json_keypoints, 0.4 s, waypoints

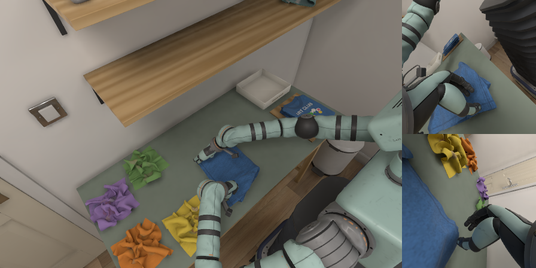R 593 199 831, 37 -4 -93, 18 98 3, 26, tips 13 20 104, 18 59 105, 3 59 106. L 388 224 832, 0 0 -100, -17 99 0, 25, tips 13 -21 104, 18 -58 106, 4 -59 105. Base. Camera 127 509 1720, 52 -35 -78, -63 -78 -7
{"right": {"points": [548.4, 203.4, 942.1, 589.0, 176.4, 830.1, 597.3, 221.8, 831.7], "thumb": [12.7, 19.8, 104.1], "index": [17.6, 58.5, 105.0], "middle": [3.1, 58.7, 105.6]}, "left": {"points": [388.4, 224.1, 951.7, 384.4, 246.3, 831.6, 392.0, 201.6, 831.7], "thumb": [13.0, -20.5, 104.5], "index": [17.9, -58.2, 105.6], "middle": [3.7, -58.9, 105.1]}, "base": [0.0, 0.0, 0.000]}

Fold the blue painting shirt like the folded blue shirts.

{"right": {"points": [548.5, 202.5, 931.3, 589.1, 175.2, 819.2, 597.4, 221.0, 820.8], "thumb": [12.8, 19.5, 104.2], "index": [17.5, 59.0, 105.1], "middle": [3.1, 58.3, 105.1]}, "left": {"points": [388.4, 222.5, 940.0, 384.4, 244.6, 820.0, 392.0, 200.0, 820.1], "thumb": [13.0, -20.3, 104.5], "middle": [3.6, -59.1, 105.2]}, "base": [0.1, 0.0, 0.000]}
